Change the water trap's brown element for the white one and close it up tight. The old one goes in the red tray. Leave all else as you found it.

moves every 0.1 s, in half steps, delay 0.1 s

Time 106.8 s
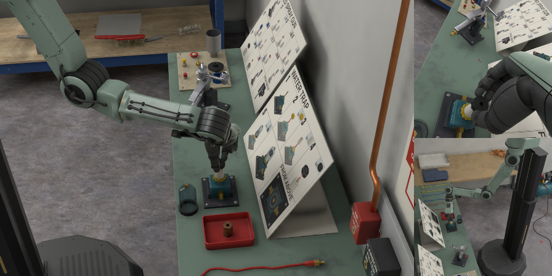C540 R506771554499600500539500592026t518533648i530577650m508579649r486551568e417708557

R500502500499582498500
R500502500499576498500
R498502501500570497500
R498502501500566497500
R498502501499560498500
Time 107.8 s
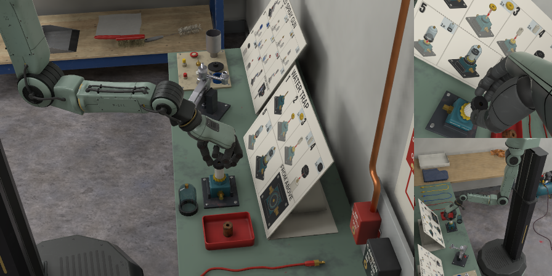C540 R506771554500600501599500490026t520533649i531578650m508579649r486552568e391714569

R498502501500550500500
R500502500500550500500
R500502500498552501500
R500502500498552501500
R500502500500556500500
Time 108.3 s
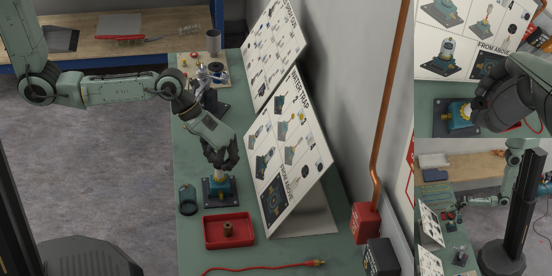C540 R506771554500600500583500444026t520533649i531578650m508579649r486552568e393714570

R500502500500560500500
R500502500498564501500
R503502500500570503500
R503502500501576502500
R502502499501580502500
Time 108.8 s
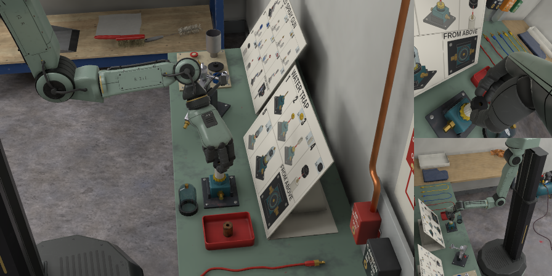C540 R506771554501600500534500406026t520533649i531578650m508579649r486552568e408712573

R502502499500584503500
R502502499500586503500
R502502499500586503500
R502500499501586502500
R502500499501578502500
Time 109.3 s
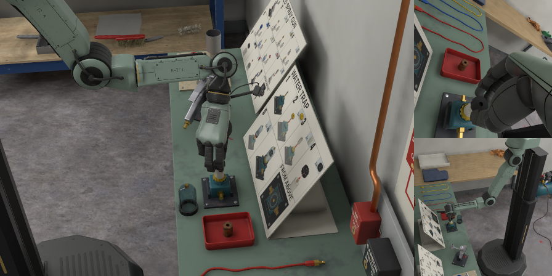C540 R506771554501600499455500411026t520533649i530577650m508579649r486552568e433702575

R500500497503548503500
hold
hold
R500500500t501507498i500496499m500498499
Rt500502500i500499500m500499500
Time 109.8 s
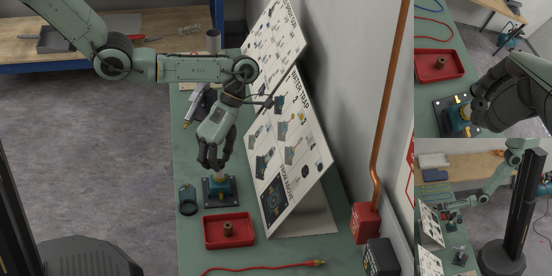C540 R506771553500600500431500428026t520532649i530577650m508579649r486552568e440698574

R500502500t499500500i500501500m500501500
R498500501500498500500t500499500
Ri500501500m500501500
R498500501500492500500t500499500i500501500m500502500
R500502500502464499500t500497500i499503500m500503500
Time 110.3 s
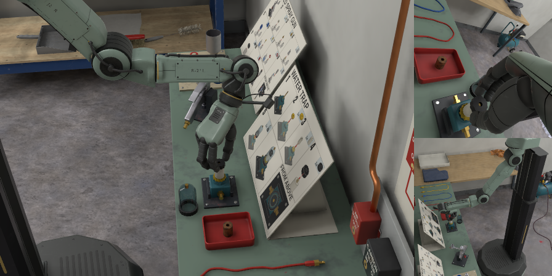C540 R506771554500600500433500425030t520530649i531579650m508580650r486552568e439699574

R500502500502432499500t500495500i500507500m500505500r500499503
R497500500500418500500t500497500r500499506
R496500501499414498500r500499506
R498500501499412498500r500499506
R500500500499412498500i500500499r500498505
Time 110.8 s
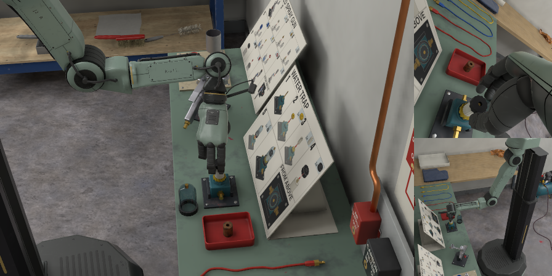C540 R506771554499600501493501400040t520526649i531586650m508585650r486551574e421708574

R502502499500416497500r500498505
R500502500500422497500t500501500
R498500501500428497500
R498498501500432497500
R500500500500436497500
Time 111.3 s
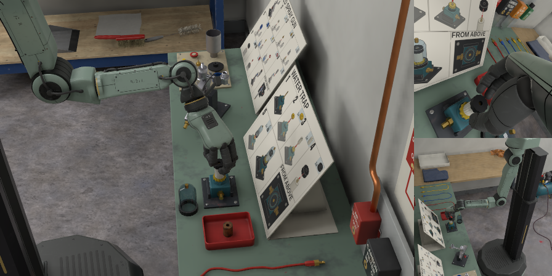C540 R506772554499600500568501426039t520527649i531585649m508585650r486548580e396714570

R502500499500442497500
R502500499500446497500
R500500500502448499500
R500498500502450499500
R500500500502450499500
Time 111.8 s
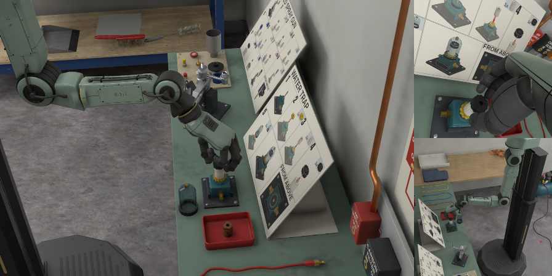C540 R506772554500600500596500470039t520527649i531586649m508585650r486548580e390715569

R500500500502450499500
R502500499502450499500
R502500499500448500500
R502500499500446500500
R500500500500446500500
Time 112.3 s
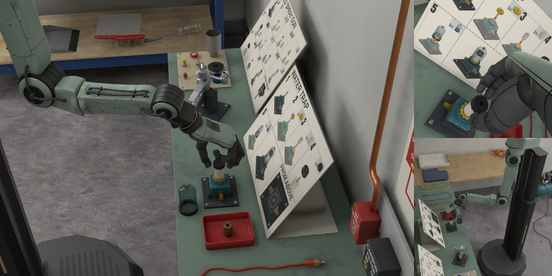C540 R506772554500600500598500520039t520527649i531586649m508585650r486548580e395714567

R499500498500442500500
R500500500501438502500
R502500499501434502500
R502500499501428502500
R502500499501422502500
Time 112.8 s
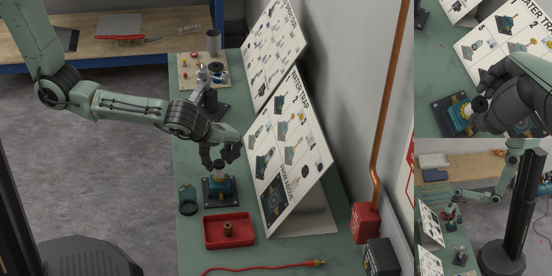C540 R506772554501600500568500573039t520527649i531586649m508585650r486548580e409711560

R500500500501418502500
R500500500500414503500
R500500500500414503500
R500500500500412503500
R500500500498412501500
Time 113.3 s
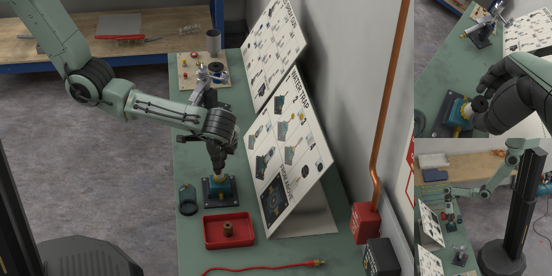C540 R506772554501600501493500600039t520527649i531586649m508585650r486548580e433700552

R500498500498414501500
R498498501498414501500
R498498501497412503500
R500500500497412503500
R500498500497420503500
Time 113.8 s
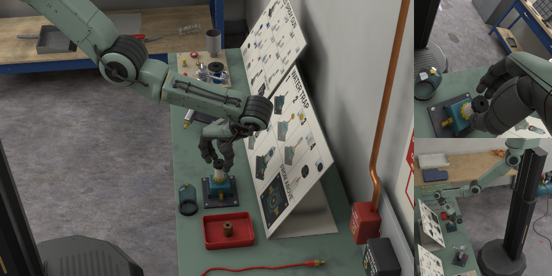C540 R506772554501600501422500562039t520527649i531586649m508585650r486548580e454686555

R498498501497450503500
hold
hold
hold
Rt500503499m500499500
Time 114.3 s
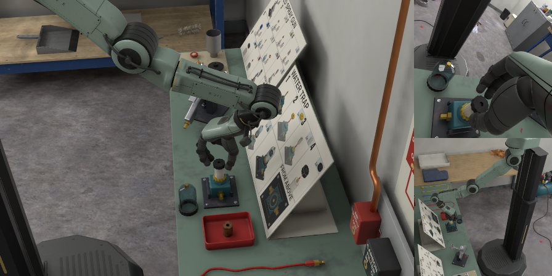C540 R506772554500600500410500543039t520527649i531586649m508585650r486548580e457683558

Rt500506499i500496500m500495500
Rt500505500i500493501
R500500500500502500500t500499500i500497500m500495500
Ri500496500m500495500
Rt500502500i500499500m499500500
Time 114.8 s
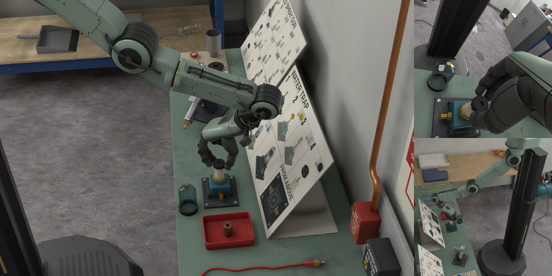C540 R506772554500600500410500544031t520529649i531580650m508579650r486548580e458682558

R500500500500502500500t500509499i499496500m500498499r500500498
R502500499500508500500t500511498i499496499m500497498r500500496
R500500500500538500500t500508498i500497499m500498499
R500500500500570500500t501508498i500497499m500497499r500500496
R499500498500584500500t501510498i499495499m500496499r500500497
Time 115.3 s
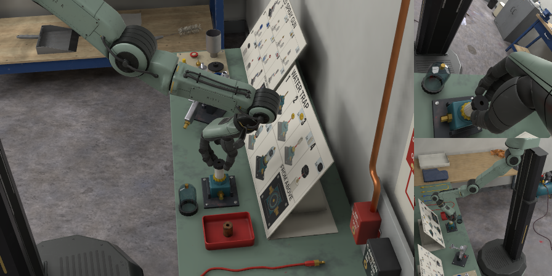C540 R506772553500600500427500568027t519533648i531578650m508579649r486548575e454686554

R497500500502586499500t501511497m500495498r500501497
R498500501502586499500t502513497i499494498m500494498r500501497
R500500500502588499500t502515497i499493498m500493498r500501497
R500500500502586499500t502516496i499493498r500501497
R498500501500586497500t502515496r500501497
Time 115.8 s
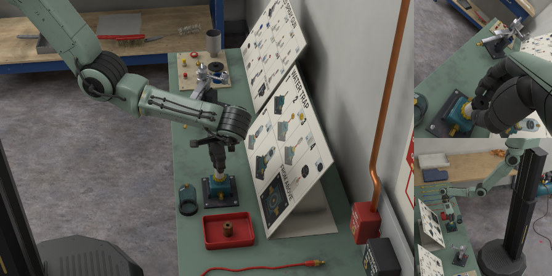C540 R506772553499600500501500600026t520533648i531578650m508579649r486550570e432701552

R498500501499586498500m499493497
R500500500500586500500r500501498
R501500502500584500500
R500500500499580498500
R500500500497574497500
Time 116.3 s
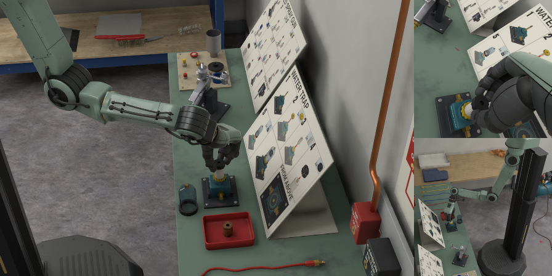C540 R506772554499600501573501568026t520533648i531578650m507578649r486551567e408711560

R500500500497568497500
R500500500499566498500
R500500500499560498500
R502500499499556498500
R502500499499554498500
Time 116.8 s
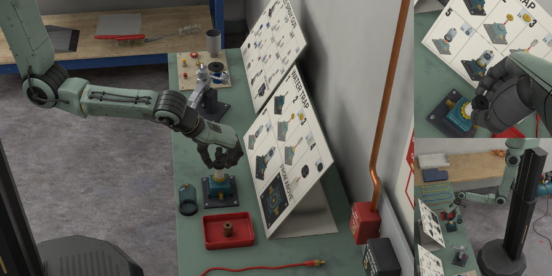C540 R506772554499600501599500514026t520533648i531578650m507578649r486551567e394714567

R502500499497552500500
R500500500497550500500
R502500499499550498500
R502500499500552500500
R500500500500552500500
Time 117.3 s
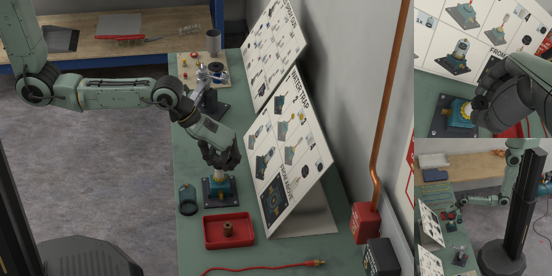C540 R506772554500600501595500470026t520533648i531578650m507578649r486551567e390715569

R502500499500550500500
R502500499498552501500
R502500499498556501500
R502500499500560500500
R502500499500564500500
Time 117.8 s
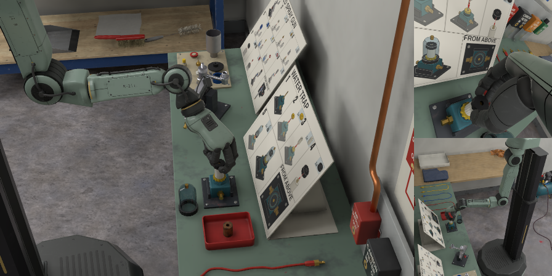C540 R506772554501600500563500423026t520533648i531578650m507578649r486551567e397714571

R502500499500570503500t500516496m500495499
R502500499500576503500
R502500499500580503500
R499500498500584503500
R499500498500586503500
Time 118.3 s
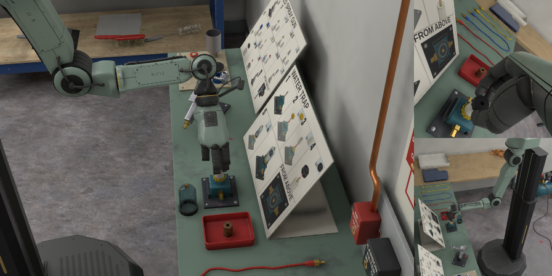C540 R506772554501600500495500400026t519533648i531577650m507578649r486551567e417709574

R499500498503588503500
R499500498503586503500
R499500498503578503500
R499500498503548503500
hold
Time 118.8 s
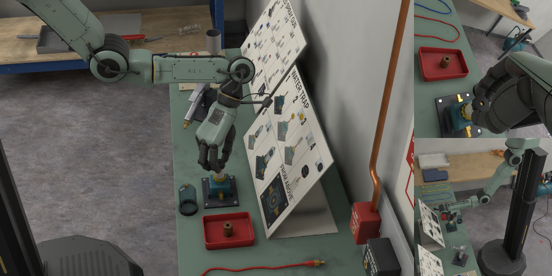C540 R506773554501600499432500427026t518533648i531577649m507579650r486551567e439698574

hold
R497500500501500502500t504515496m500493497
R497500500
Rt502512497i499495498m500495498
Rt500504499i500498500m500499500
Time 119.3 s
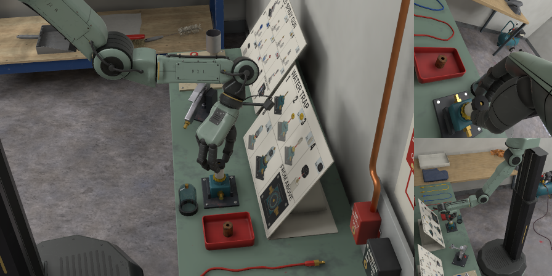C540 R506773554500600500431500428026t520533648i531578649m507578649r486551567e440698574

Rt499500500i500501500m500501500
R499500498500498500500t499500500
Rt499500500i500501500m500501500
R498502501500498500500t499500499i500501500m500502500
R498502501500492500500t499498499i500503500m500504500
R500500500500464500500t499496500i500504500m500505500
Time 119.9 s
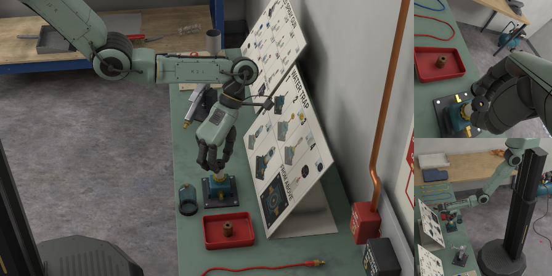C540 R506773554500600500433500426031t519530648i531579650m507580649r486551567e439699574

R500500500500434500500m500503500
R498500501500418500500t500498500i500503500m500502500r500498504
R498500501500414500500t501500500r500497507
R498500501500412497500i500502500r500498509
R500500500500412497500r500499507
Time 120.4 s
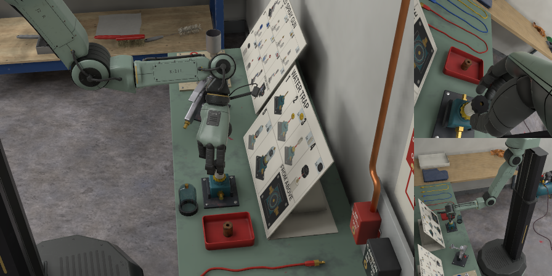C540 R506773554499600501493501400038t519527648i531584650m507585649r486549573e416709574

R500500500499416498500r500500505
R500500500500422497500
R498500501500428497500
R498500501500434497500r500500501
R500500500500438497500
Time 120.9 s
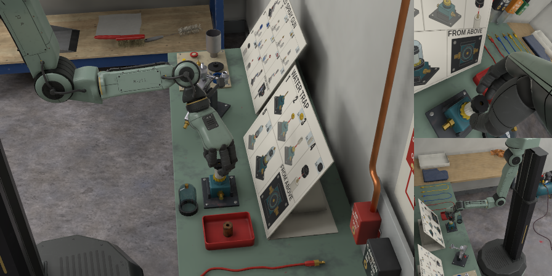C540 R506773554499600500563501422039t519527648i531585650m507585649r486548579e397714570

R502500499500442497500
R500500500502446499500
R500500500502448499500
R502498499502450499500
R500498500502450499500
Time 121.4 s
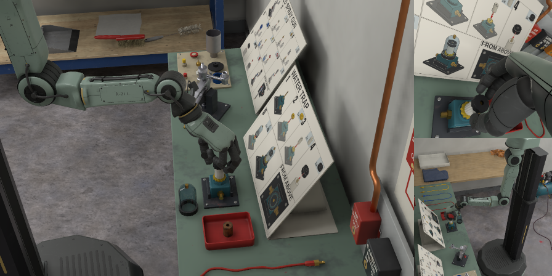C540 R506773554499600500594500466039t519527648i531585650m507585649r486548580e391715569

R500500500502450499500
R500500500502452499500
R500500500502450499500
R502500499500446500500
R500500497500446500500
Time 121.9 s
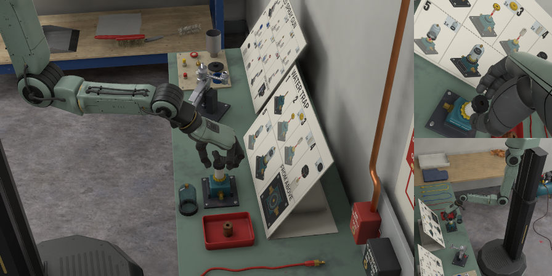C540 R506773554500600500599500514039t519527648i531585650m507585649r486548580e394714567

R500500500501444502500
R500500500501438502500
R500500500501432502500
R500500500501428502500
R502500499500424500500
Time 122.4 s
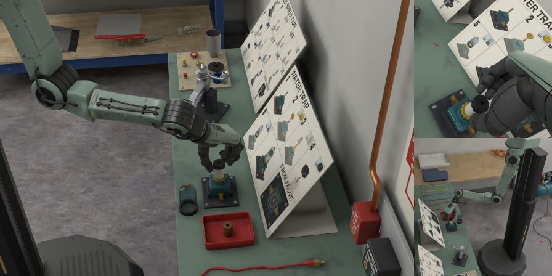C540 R506773554500600500574500567039t519527648i531585650m507585649r486548580e409711560

R502500499500418500500
R500500500500414503500
R500498500500414503500
R500498500500412503500
R500500500500412503500
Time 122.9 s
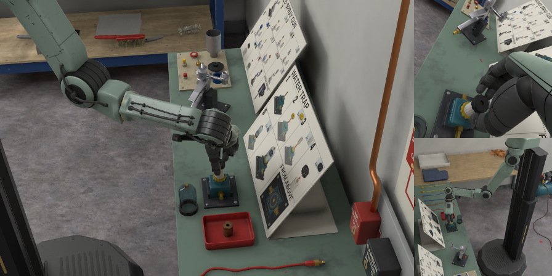C540 R506773553502600500504500600039t519527648i531585650m507585649r486548580e433701552

R500498500498414504500
R498498501497414503500
R498498501498414501500
R498498501498412501500
R500498500497416503500
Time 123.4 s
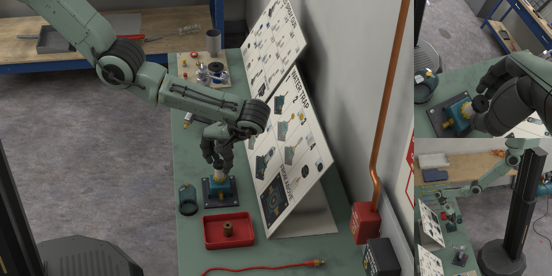C540 R506773554501600502428500570039t519527648i531585650m507585649r486548580e454685554

R500498500497446503500
hold
hold
hold
hold
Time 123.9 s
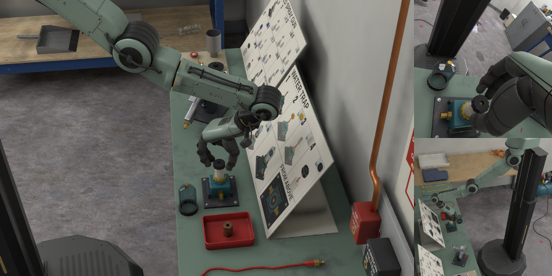C540 R506773553500600501410500544039t519527648i531585650m507585649r486548580e458682557

Rt500504500i500496500m501496500
hold
Rt500504500i500496500m500496500
R498498501500502500500t500503500i500496500m500496500
Rt500499500i500496500m500496500
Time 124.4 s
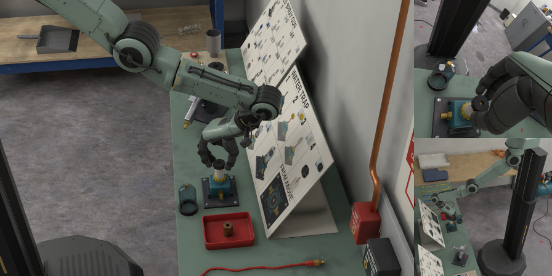C540 R506773554500600500410500544031t519531648i531581650m508580649r486548580e458682557

Rt501500500i500501500m500501500
R500500500500508500500t501507498i500499499m500499499r500500498
R500500500500538500500t501515497i499495499m500496498r500500496
R499500498500570500500t501517496i499493498m500493498
R497500497500584500500r500500496
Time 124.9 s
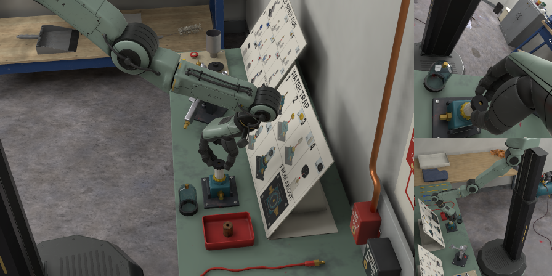C540 R506773554500600500421500561026t519533648i531579649m508578649r486548577e454686554

R497500500500588500500t502516496i499492498m499493498r500500497
R497500500500588500500t503516496r500500497
R497500500502588499500r500501497
R498500501500588497500t504516496r500501497
R498500501500588497500
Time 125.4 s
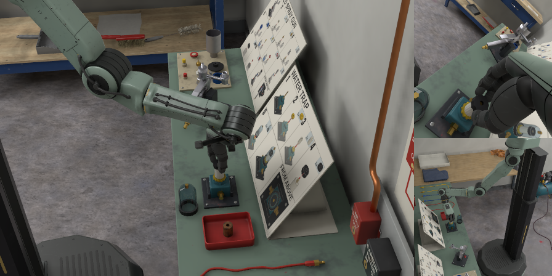C540 R506773554499600500492500600025t518533648i531578649m508578649r486549572e432701552

R497500500502588499500r500501497
R498500501500586500500
R498500501499584498500
R498500501500580497500r500502499
R498500501500574497500
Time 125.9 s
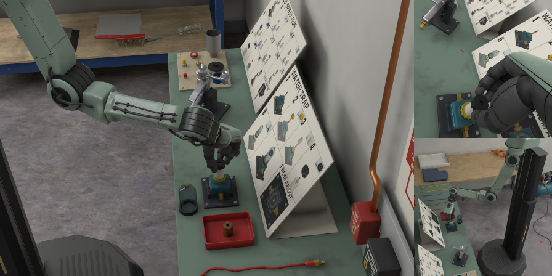C540 R506773553499600500567500574025t519533648i531578649m507578649r486550568e408711560

R498500501499568498500
R498500501499564498500
R498500501499560498500
R498500501499556498500
R500500500499554498500
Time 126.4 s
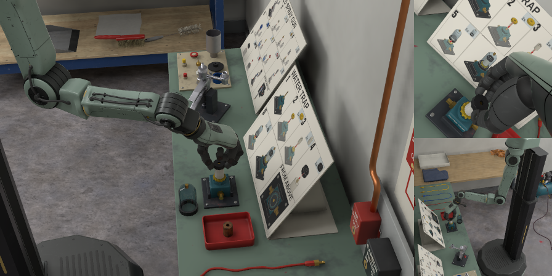C540 R506773553500600501598500521025t519534648i531578649m507578649r486552568e394714567

R501500502500552500500
R501500502500550500500
R500500500497548500500
R500500500497550500500
R501500502500550500500
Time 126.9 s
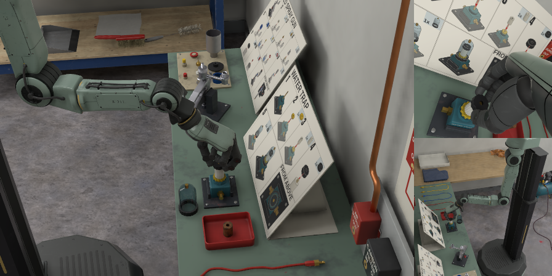C540 R506773553500600500596500473025t520533648i531578649m508578649r486552568e390715569

R501500502500550500500
R500500500498552501500
R500500500498556501500
R501500502498558501500
R501500502498562501500
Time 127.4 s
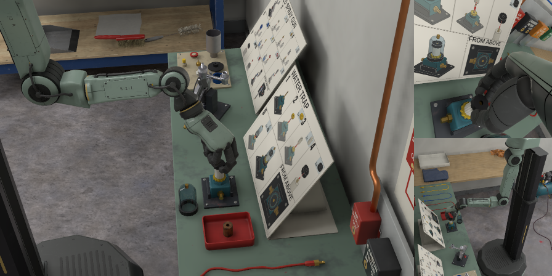C540 R506773554500600500570500429025t520533648i531578649m508577649r486552568e396714570

R502500499500568500500
R502500499501574502500
R502502499500578503500
R502502499500584503500
R502500499500586503500
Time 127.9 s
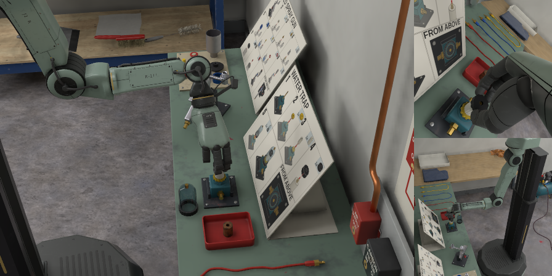C540 R506773554501600500508500400025t520533648i531578649m507577649r486552568e416710574

R502500499500586503500
R502500499501586502500
R500500497503582503500
R500500497503558503500t501516496
hold
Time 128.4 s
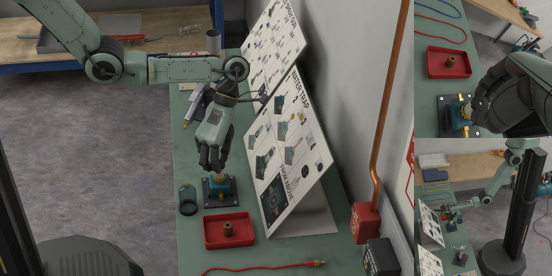C540 R506773554501600499439500421025t520533648i531578649m507577649r486552568e436700574

R499500498501504502500
hold
Rt503515496m500495498
Rt501507498i499497499m500498499
Rt499500500i500501500m500501500
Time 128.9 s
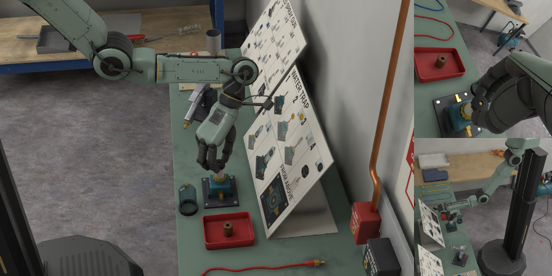C540 R506773554500600499431500427026t519533648i531578649m507578649r486552568e440698574

Rt500499500
Ri500501500m500501500
R500502500500498500500t501500500i500501500m500501500
R500502500500496500500t500499500i500502500m500502500
R500500500500474500500t500496500i500504500m500504500
R500500500500440500500
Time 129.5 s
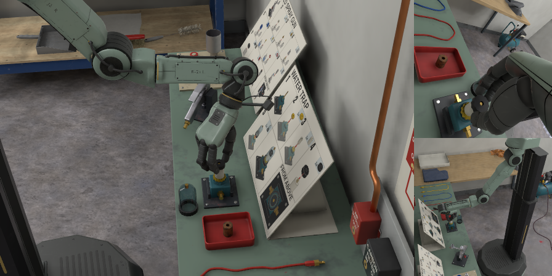C540 R506773553500600500434500425031t518530648i531580649m507580649r486552568e437700574

R497500500500420500500m500503500r500499503
R497500503502414499500t501500500i500502500r500497507
R498500501502412499500m500502500r500497508
R500500500499414498500m501502500r500498507
R500500500499416498500m501501501r500499505
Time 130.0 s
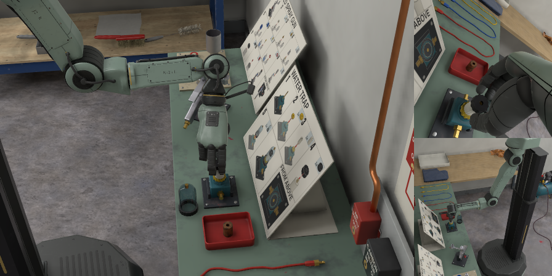C540 R506773554499600501505501400038t519527648i531584649m508584649r486549575e413711573

R500500500500420497500
R500500500500426497500
R498500501500432497500
R500500500500436497500r500500501
R500500500500440497500
